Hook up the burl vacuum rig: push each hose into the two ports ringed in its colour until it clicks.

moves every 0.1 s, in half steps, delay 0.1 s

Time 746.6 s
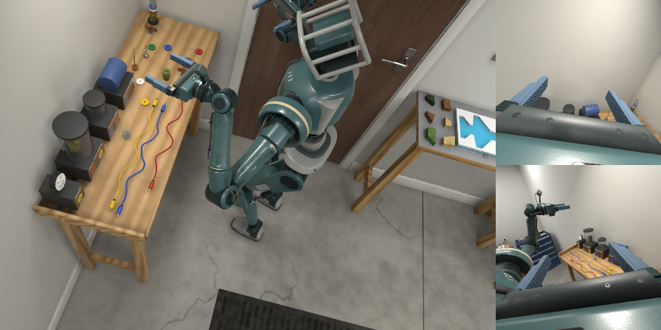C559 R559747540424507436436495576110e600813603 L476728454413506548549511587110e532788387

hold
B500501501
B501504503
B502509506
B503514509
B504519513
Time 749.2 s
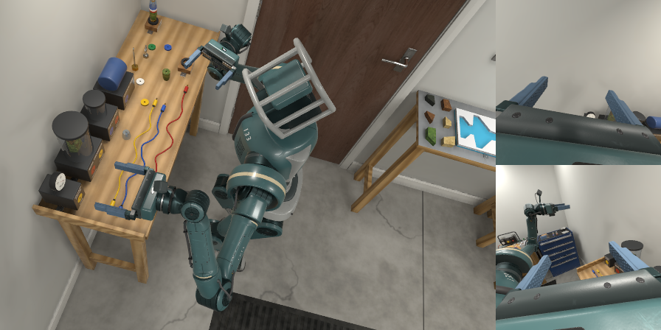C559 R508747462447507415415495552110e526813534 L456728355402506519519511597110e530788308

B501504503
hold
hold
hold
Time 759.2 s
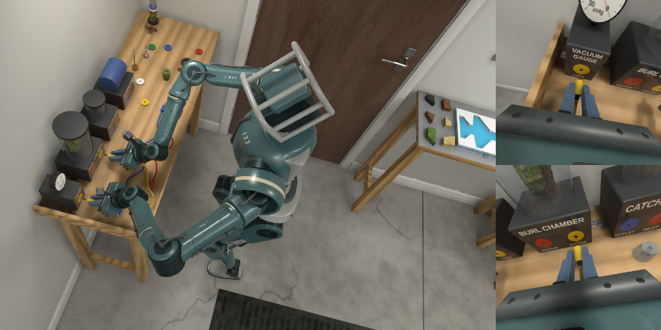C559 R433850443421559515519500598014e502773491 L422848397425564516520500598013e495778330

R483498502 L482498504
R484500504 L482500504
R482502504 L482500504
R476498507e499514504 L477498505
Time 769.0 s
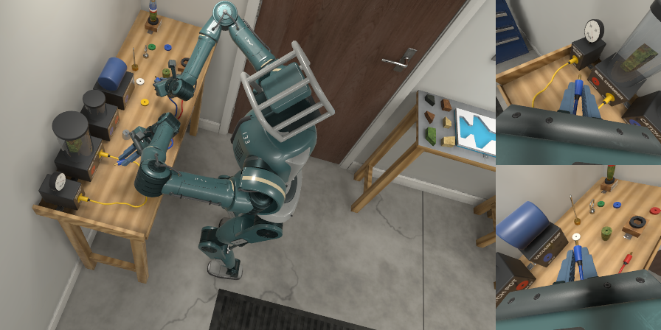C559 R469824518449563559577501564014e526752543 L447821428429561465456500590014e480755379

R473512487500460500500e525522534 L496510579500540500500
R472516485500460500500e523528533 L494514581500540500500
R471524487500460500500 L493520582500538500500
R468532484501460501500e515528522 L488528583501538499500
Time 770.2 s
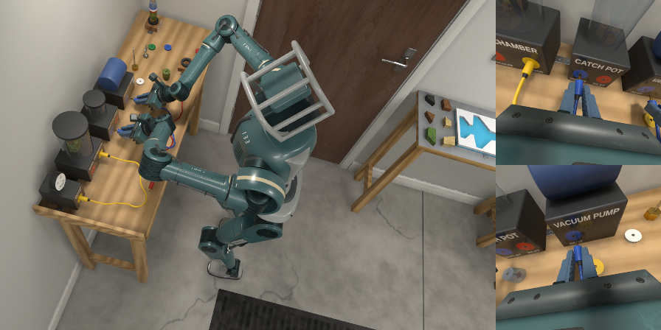C559 R448850510423562515519501598014e531777552 L438846470422561517520499598014e480772398

hold
hold
R497496500 L497504500499500496500
R494494497 L496506501499502490500
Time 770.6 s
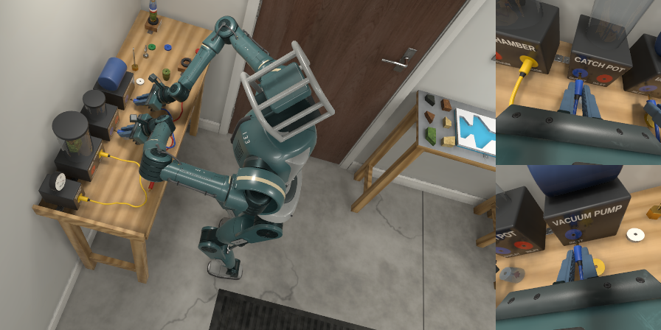C559 R448850510423562515519501598014e531777552 L438846470423562516520499598014e480772398

R493494496 L496508501499502487500
R494494497 L494506500497502489500
R494496500 L496506501497502491500
R494498500 L494502500
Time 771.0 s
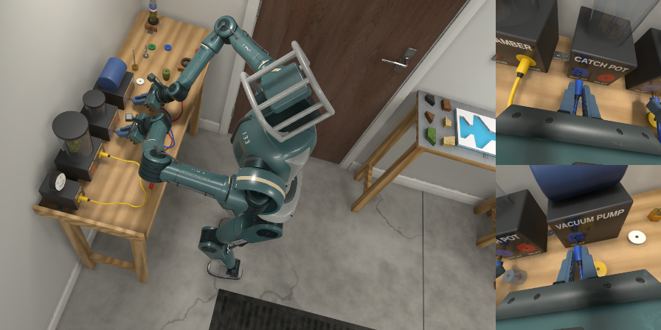C559 R447849510423562515519501598014e530776551 L437847470428568517522499598014e480772397

R490500501 L490502501501500504500
R486500503 L486504503501500510500
R482500504 L484506504503500511500
R479500504 L482502504503500511500
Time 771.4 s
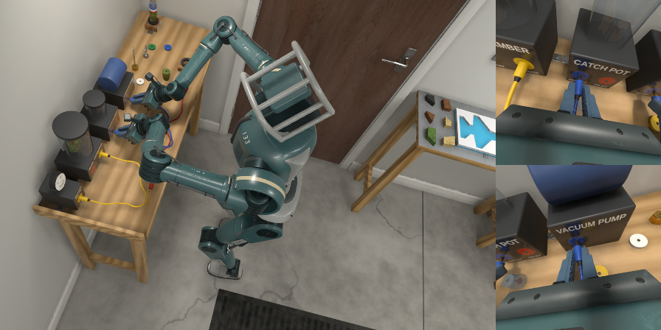C559 R444849510423562514519501598014e529776551 L434848471425564517522499598014e480774397

R473496507 L474500505
R467494509 L466498505
R466494511 L463498505
R460494511 L456498506
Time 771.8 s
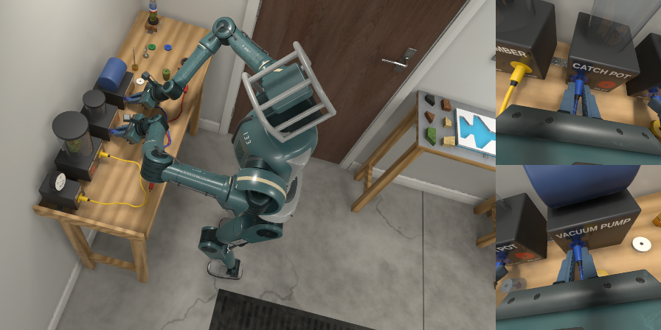C559 R442849510424564514519501598014e528776549 L432848471424563517522500598014e480775398

R459494512 L456498506
R463494511 L460498505
Re489494491
R466494511 L463498505
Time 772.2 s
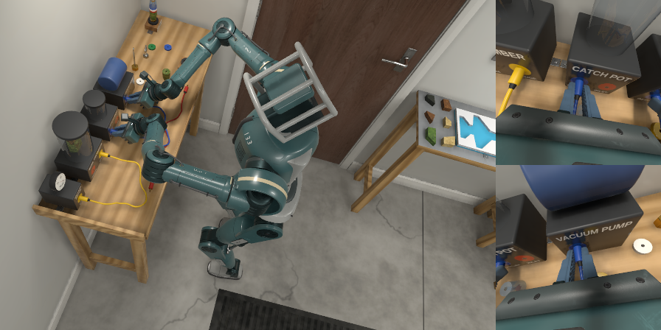C559 R441849510425564514519501598014e527776548 L431848471425564517522500598014e480776398

R477494508 L473498504
R489494505 L484498501e499494501
R497496503 L494498500
R503496500 L501498499
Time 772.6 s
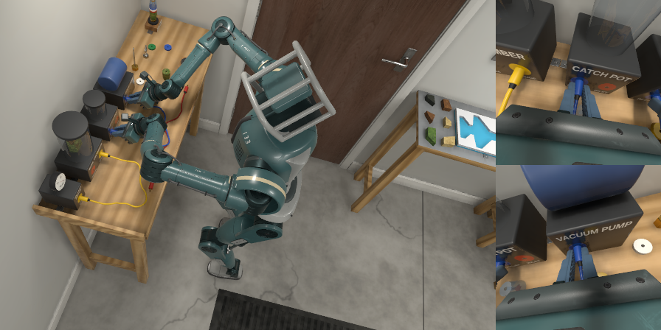C559 R441849510424563514519501598014e527775549 L431848471424563517522499598014e480774398

R506496500 L501498499501500504500
L501498499
hold
hold
R503498500500500500500 B500500500
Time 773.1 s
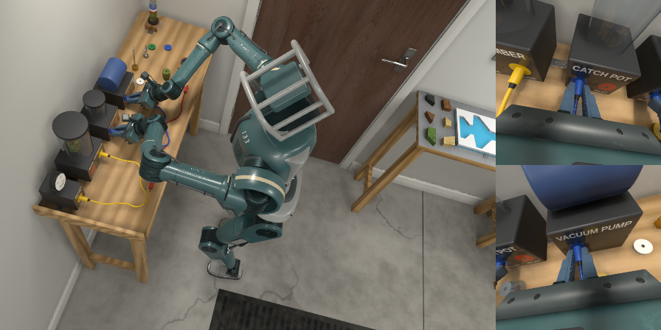C559 R441849510423562514519501598014e527776550 L431848471424562517522499598014e480775398

hold
hold
hold
R500498500
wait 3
R501500499500500500516 L501498499500500500516
hold
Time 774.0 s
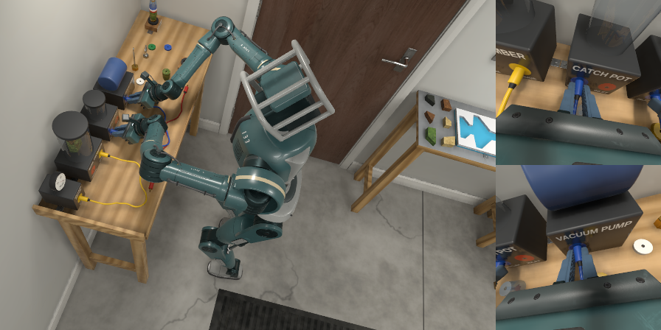C559 R441849510423563514519501598014e527776549 L431848471423562517522499598015e480775398

hold
R500500500
R504496501500502500500 L504496499
R518476505501506501500 L514478489500494500500
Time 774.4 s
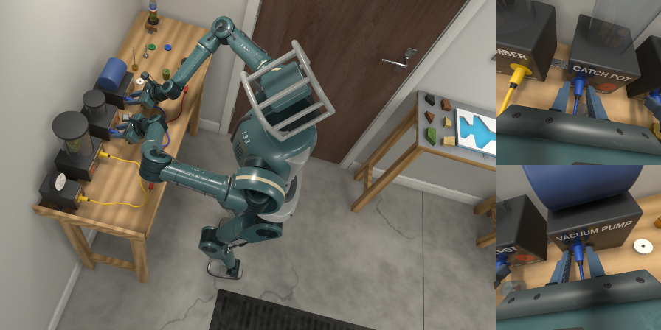C559 R441849510423563514519501598030e527776550 L432848471424562517522499598030e480774398

R537456512501514501520 L526460475500486500520
R559442527500530500500 L539446451499470501500
R573444541500542500500e525474517 L549446430499456501500
R578454550500550500500e522478515 L551454418500448500500e500472492
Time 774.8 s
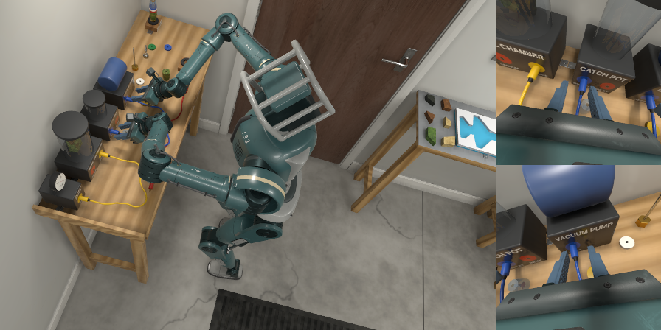C559 R450840514426562526533501594045e533771554 L438840464422562506507499600047e480768395

R575470550500552500500e515488510 L548468418500446500500e501480499
R573480550500552500500e511494509 L545480420499444499500
R571488548500552500500e504502501 L545488423497444500500
R568494545500554500500e500506500 L544494427499444499500
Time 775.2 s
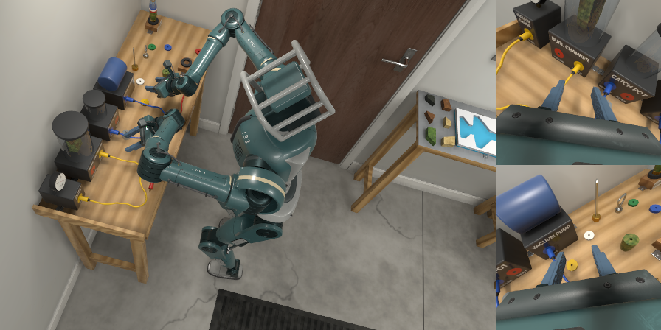C559 R466834525439562550564501577050e535770556 L448833447425562477469499595050e480766394

R567500541501554499500e496510499 L545500432500444500500e500504503
R566506537501554499500e493512496 L545504437500444500500e504488516
R563512531500552500500e492516494 L546510444497444500500e507484524
R560516525500552500500e490520493 L545514451499444499500e508484526
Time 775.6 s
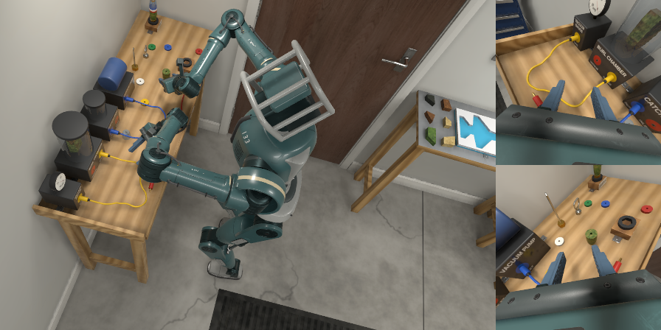C559 R479834533462562569588501547050e535772555 L458834434440562450435499576050e480764396

R559522518500554500500e486520491 L548520457500444500500e508488526
R556530512500552500500e480514485 L549528464500446500500e507500524
R551534507500548500500e480514485 L546532473500450500500e505508523
R541538502500540500500e485522487 L539538482499458499500e507508524
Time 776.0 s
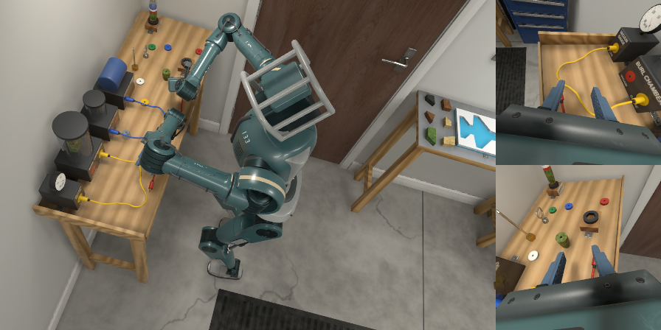C559 R491839537490562578599501512050e531776553 L468839425464563431411499546050e482764401

R530536499499528499500 L530534491500470500500e508502526
R516522499499514499500 L516522496500484500500e505502517
Le503496506
R501500499
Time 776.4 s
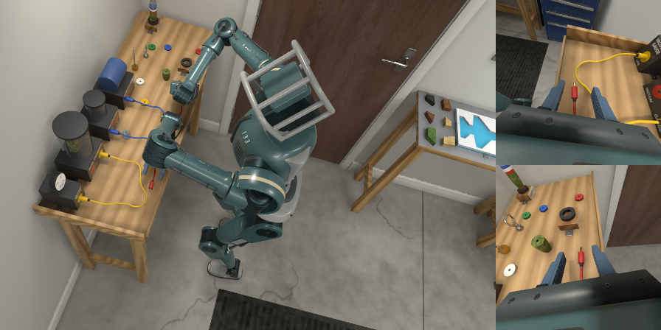C559 R497845537504562578600500494050e530779552 L473844423477562425404499528050e483764405

hold
hold
hold
L501500501
L503500500e504490507
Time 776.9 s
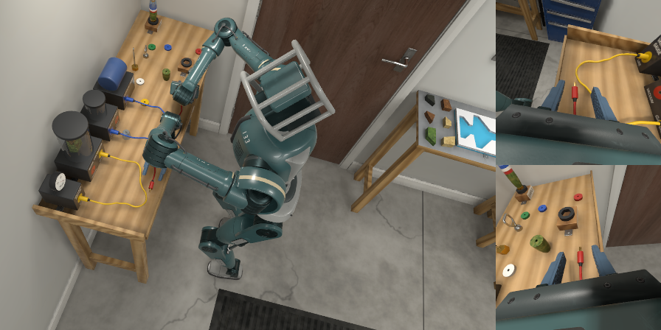C559 R497845536504563578600500495050e530779552 L473844423477563425404499528050e483764405

Le504490507
hold
hold
R499504501500502500479 L499502499501500499482
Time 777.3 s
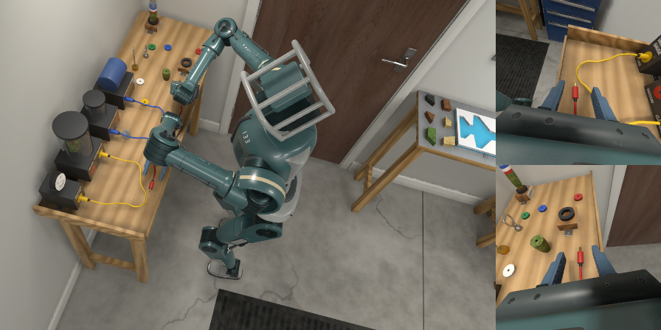C559 R497845536504563578600500495050e530779552 L473844423477563425404499529050e483763406

R497518508500504500500 L497516494501502499500
R496532513501508499500 L496532490501506499500
R497542514501508499500 L495544489499506499500
R498544510500506500500 L495546491499504499500
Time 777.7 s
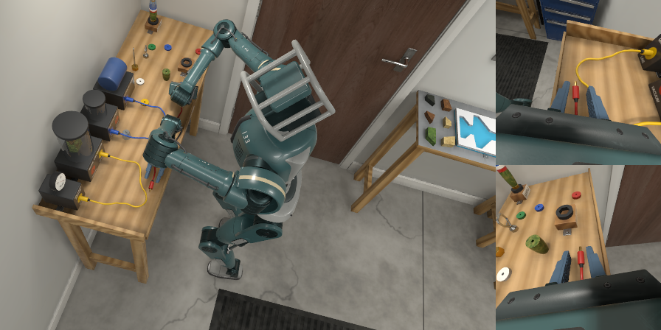C559 R496850539508562578599500490029e529782551 L472850422476563426405500531032e483766406

R498542507 L499542496
R500534503501502501500 L501534499503502500500
R500520500 L500520500
R500508500500500500500
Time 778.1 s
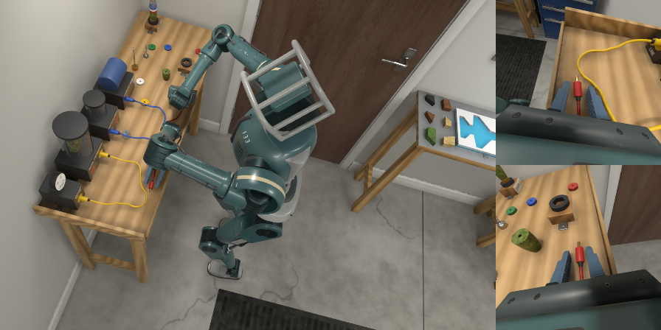C559 R496857539510562578599500488029e528786549 L472857421475564427405500532032e483771407

L500500500500500500500
R500502500500500500471 L500500500500500500468
hold
hold
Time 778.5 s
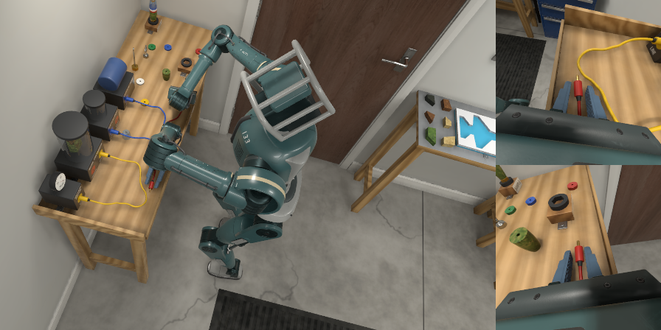C559 R496857539509561578599500488016e528786549 L472857421475563427405500532019e483771407

hold
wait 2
R499498501 L497496500
R496478499497494500500 L494478497500504500500
R490452493499488501500 L490454493500510500500
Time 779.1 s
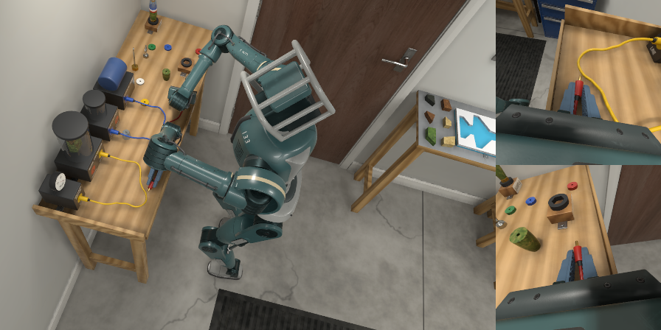C559 R496857539509562578599500488014e529785550 L472856421475564427405500533014e483769406

R482432484500478500500 L480434485500522500500
R474426475501470499500 L472426480500532500500
R467436471501464499500e496454501 L469438480500536500500
R465450467500460500500 L468452484499538499500
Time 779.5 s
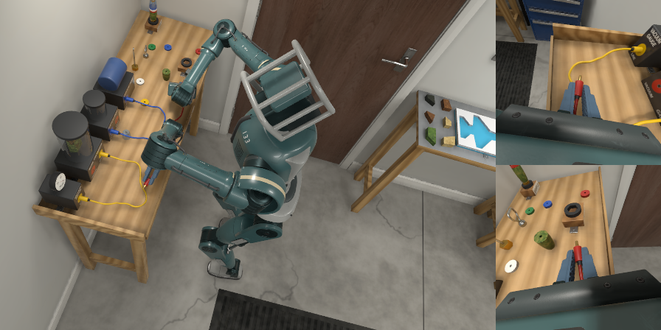C559 R492844536495562578600500506014e529777551 L467843418462564433413500549014e483756399

R465464464500460500500 L469464488499538499500
R464472460500462500500 L469472491500536500500e501470460
R461478457500462500500 L469480494500536500500e495488452
R460484453500462500500 L469486497500538500500e491500445
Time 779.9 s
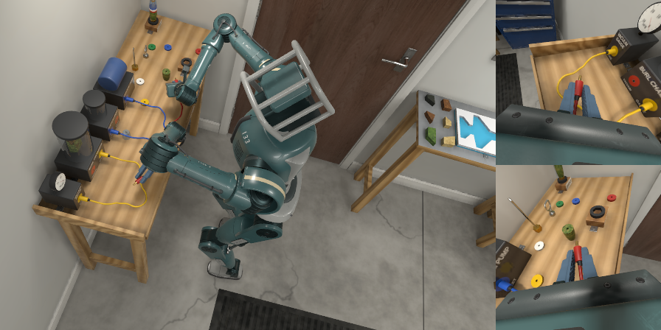C559 R484836528473562574594500534014e527771549 L461836415446564445429500570014e483750390

R459490451500462500500 L469492502501538501500e493506446
R457494447500460500500 L469494505501538501500e493512443
R456498445500460500500 L467498506500538500500e494514445
R454500441500460500500 L467502509500538500500e495516446
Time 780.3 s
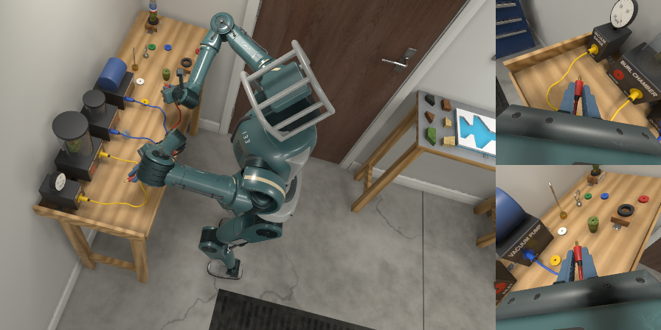C559 R476834517454562564581500559014e524769546 L454834416433563462451500587014e481751379

R453504440500460500500 L467508512500538500500e497522448
R452508438500462500500 L467510515500538500500e498526446
R449512438499462499500 L466514516501538501500e500526448
R448516437499462499500 L464518518503538500500e502520453
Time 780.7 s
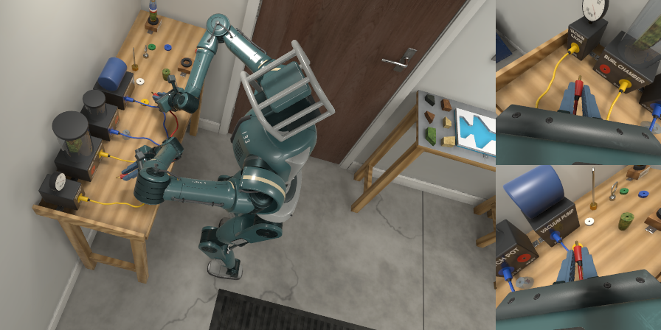C559 R466835504438562549562500579014e520768541 L447835418425563481476500597014e481756368

R445522434500460500500 L460522519501536499500e502524456
R442526431500460500500 L457528522501538499500e504532455
R438534435500462500500 L456536523501538501500e502550456
R433538439500462500500 L453542523501536501500e502550465
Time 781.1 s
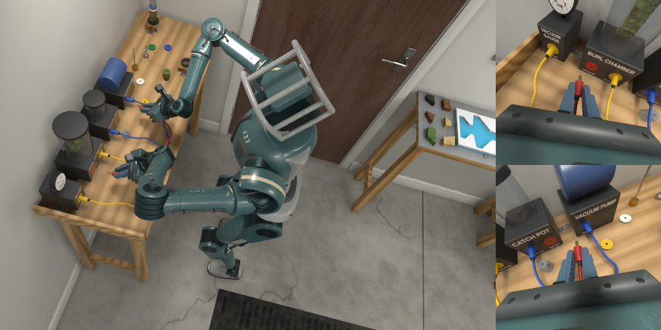C559 R454840491428562530537499593014e515770536 L439840422423563502503500600014e481764359

R440538458500472500500 L453540520500526500500e500546480
R455534476500482500500 L462534515500516500500e500542489
R475520491 L477520508501508499500e500528494
hold
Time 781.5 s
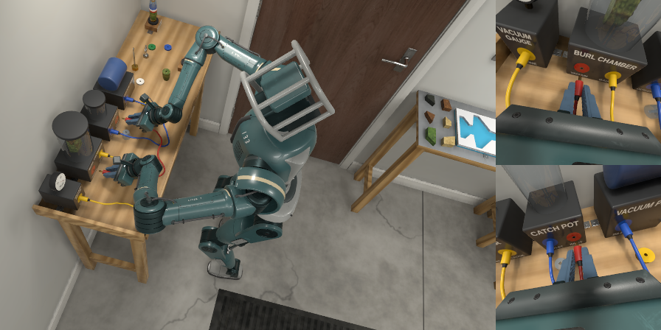C559 R443848483423562516520499598014e512774531 L430848426424563515519500598014e481772356

hold
hold
hold
hold
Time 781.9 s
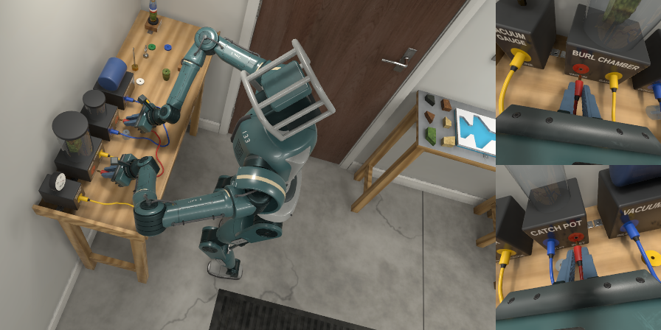C559 R443848483423562516520499598014e512774531 L429848426424564516520500598014e481772356

hold
R501500501
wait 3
R497504500 L494500500
R493508498499498501500 L490500501501500501500
R490510498500498503500 L489500503
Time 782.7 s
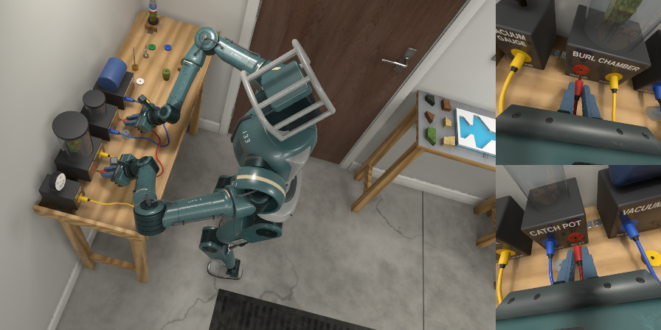C559 R442848482423562516520500598014e512775531 L428848426424563516520499598014e481772356

R490506501 L489500503
R489502503 L486500503
R486500503 L486500503
R482500504 L483500502
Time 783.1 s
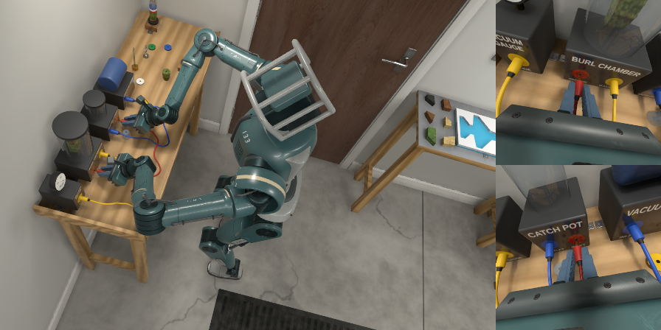C559 R440849483422561516519500598014e512776530 L425848427424563516520499598014e481772357

R479500504 L479500504
R474498505 L474500505
R467498506 L465498506
R464498509 L462498506500500503500
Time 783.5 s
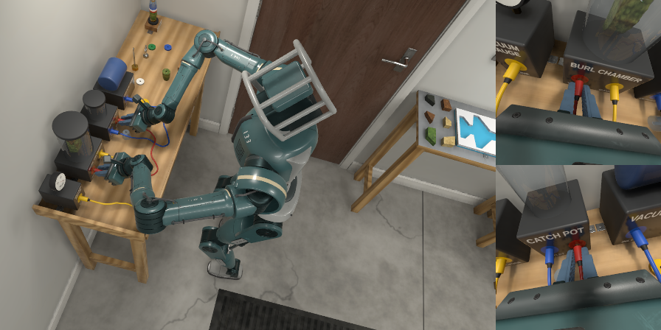C559 R437849483423562516520499598014e511776529 L423848427425564516520499598014e481773358

R460498511 L457498508
R459498512 L456498506
R464496509 L460498505
hold
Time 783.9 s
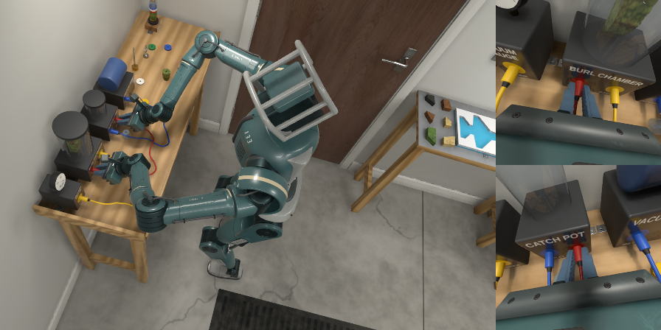C559 R436849484424563515519499598014e511776529 L422848427425565516520499598014e481773359

L463498505
R476498507 L473498504
R489498503 L486498503
R497498500 L494498500e501496499
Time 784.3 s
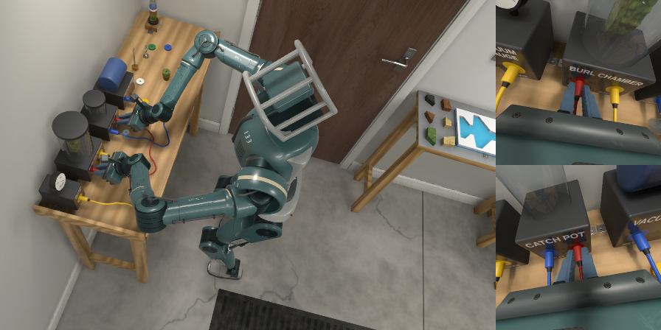C559 R436849484424563516520499598014e511776530 L422848427425564516520499598014e481773358

R504498499e503498503 L501498499e500496503
R504498499 L503498500e500498500
R504498499 Le500500500
hold
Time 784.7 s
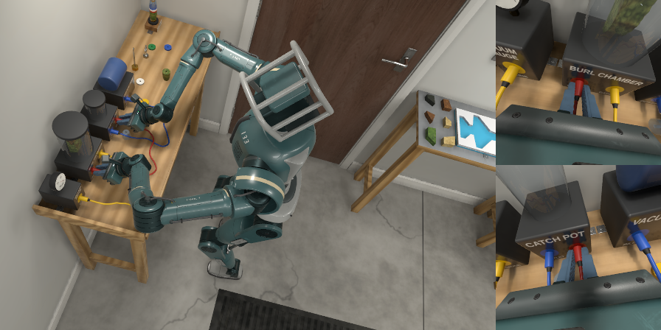C559 R436850484423562516520499598014e511776530 L422848427424563516520499598014e480772358

hold
R500498500
hold
hold
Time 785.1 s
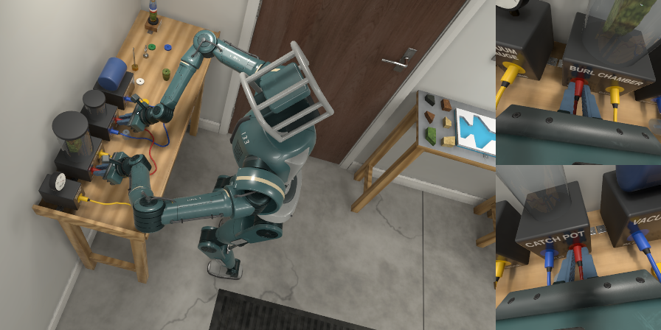C559 R436850484423561516519499598014e511776530 L422848427424563516520499598014e481772358

hold
R503500500500500500516 L504498499500500500516
hold
hold
R500500500
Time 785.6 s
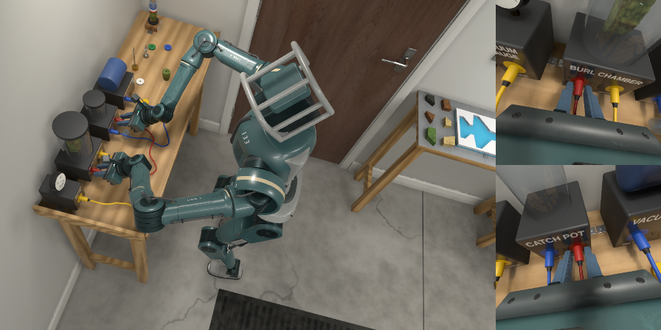C559 R436849484423561516519499598030e511776530 L423848427424563516520499598030e481772358

R500498500 L500500500
R509480497 L507482499
R523458495500500500520 L518458496500500500520
R544434491e515454522 L540434492
